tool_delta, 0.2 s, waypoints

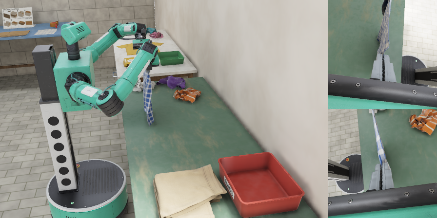R -108 601 1705, -10 74 66, 99 -1 15, 3. L -150 602 1947, 11 74 -66, -99 0 -16, 2. Base. Camera 968, -1 45 89, 100 3 0

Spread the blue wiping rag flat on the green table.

R499499496500499500498 L500501496500499500499 B500500500
